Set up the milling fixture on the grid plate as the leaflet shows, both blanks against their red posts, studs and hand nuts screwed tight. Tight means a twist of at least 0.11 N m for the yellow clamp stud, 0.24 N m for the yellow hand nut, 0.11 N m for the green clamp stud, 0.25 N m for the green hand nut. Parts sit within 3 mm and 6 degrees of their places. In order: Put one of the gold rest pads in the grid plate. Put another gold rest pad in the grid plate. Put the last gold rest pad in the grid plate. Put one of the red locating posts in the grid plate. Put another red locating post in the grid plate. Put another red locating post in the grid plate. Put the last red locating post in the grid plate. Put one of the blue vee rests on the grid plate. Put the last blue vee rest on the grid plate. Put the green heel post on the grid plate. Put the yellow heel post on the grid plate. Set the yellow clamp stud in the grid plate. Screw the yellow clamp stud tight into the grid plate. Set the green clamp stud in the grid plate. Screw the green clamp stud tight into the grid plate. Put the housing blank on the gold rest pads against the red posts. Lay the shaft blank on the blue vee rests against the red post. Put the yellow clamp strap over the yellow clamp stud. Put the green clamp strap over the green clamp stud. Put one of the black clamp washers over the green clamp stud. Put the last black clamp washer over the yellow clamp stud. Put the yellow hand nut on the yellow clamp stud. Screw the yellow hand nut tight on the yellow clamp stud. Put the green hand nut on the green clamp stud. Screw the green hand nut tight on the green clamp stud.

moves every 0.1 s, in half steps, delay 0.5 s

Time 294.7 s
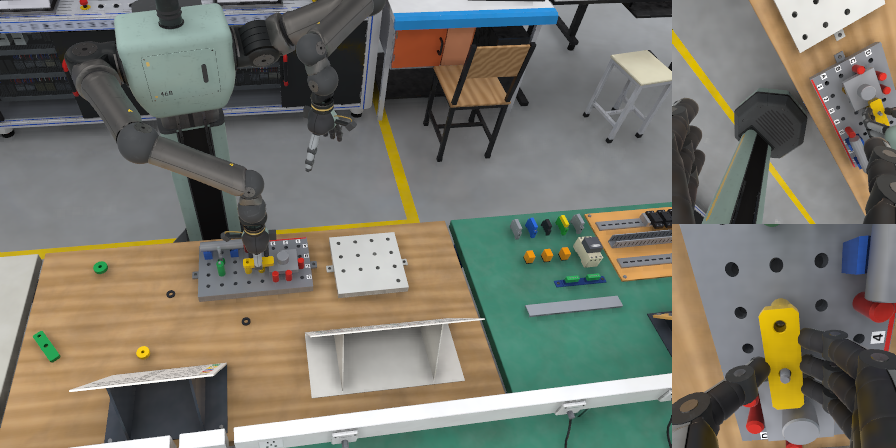C550 R454820488499600501486499599022t500480644i523519647m500520646r477520646e388719501 L499754539500600500458500409126t500576645i523426647m500426647r477426647e526674606

hold
R498496502
hold
R498498500
hold
R496496502
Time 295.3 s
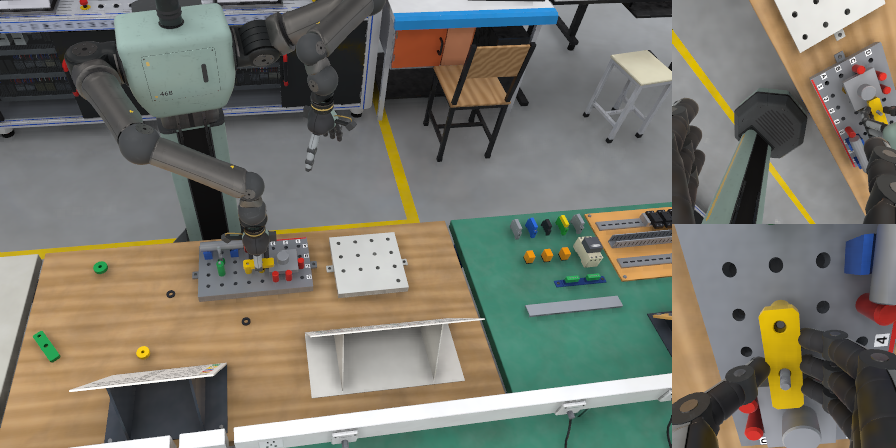C550 R454822488499600501486499599022t500480644i523519647m500520646r477520646e388720502 L499754539500600500458500409126t500576645i523426647m500426647r477426647e526674606

hold
hold
hold
R498498502t500519492i500487495m500488496r500489496
R498500502t500508498i500495499m500496499r500496499
Rt500499500i500501500m500501500r500501500
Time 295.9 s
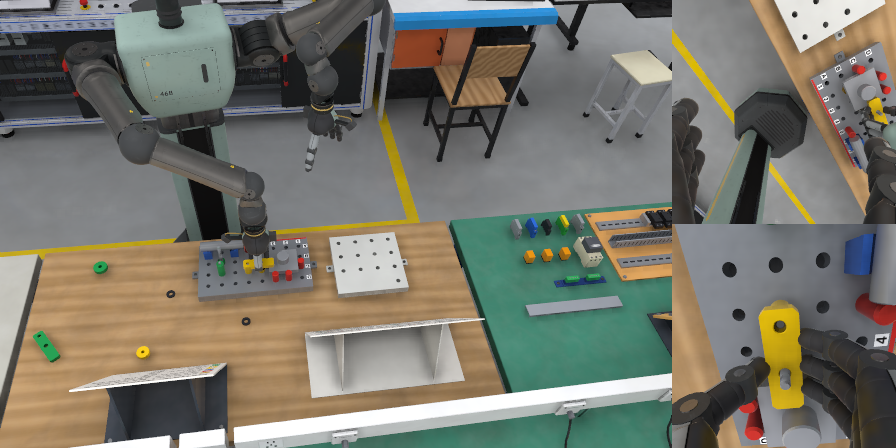C550 R454822489499600501486499599022t500480644i523519647m500520646r477520646e388720502 L499754539500600500458500409126t500576645i523426647m500426647r477426647e526674606

R498500500
Ri500501500m500501500r500501500
Rt500500499i500501500m500501500r500501500
R498500502t500498500i500502500m500502500r500503500
Rt500495500i500505500m500505500r500505500
Rt500494500m500504500r500506500
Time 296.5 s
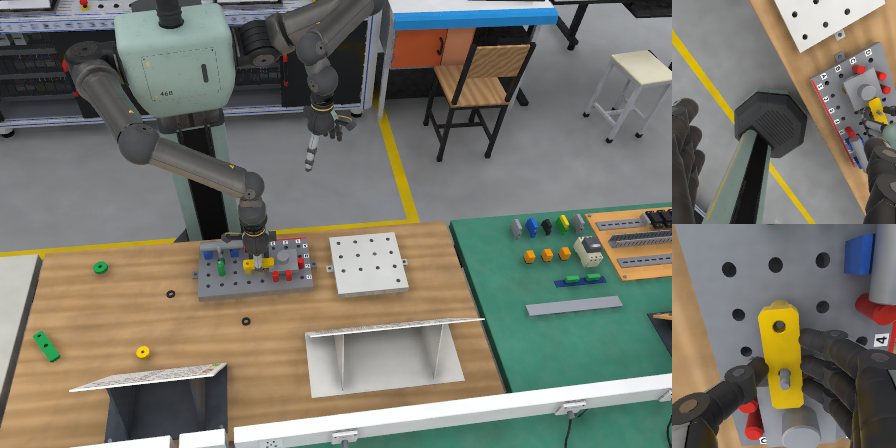C550 R454822489500600500486499599025t500478645i523520647m500521647r477521647e388720502 L499754539500600500458500409126t500576645i523426647m500426647r477426647e526674606

Rt500496500r500506501
Rr500505501
Rr500504501
Rr500504501
hold
R496496500
R496474502
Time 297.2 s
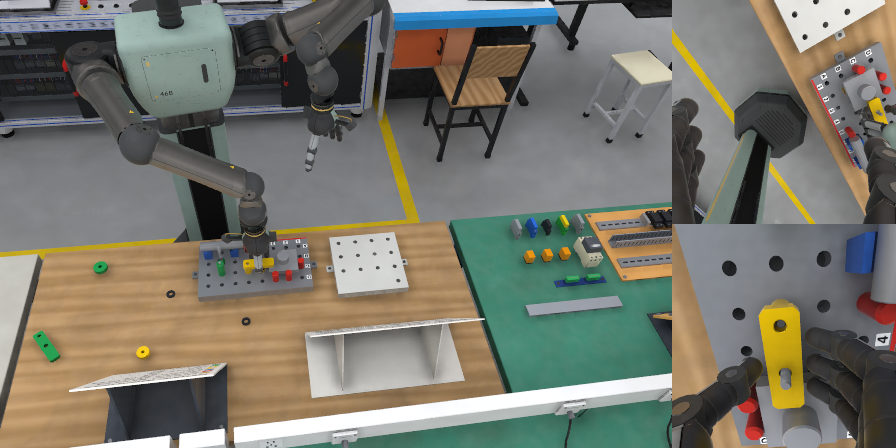C550 R454822488500600501486499599036t500473645i523526647m500526647r477526646e388720502 L499754539500600500458500409126t500576645i523426647m500426647r477426647e526674606

R494450500r500501500
R470442489500506500500r500497500
R442448477500510500500
R417466466500514500500
R403484460502518500500
R397494458502518500500
R397494458500518500500t500499500i500501500m500501500
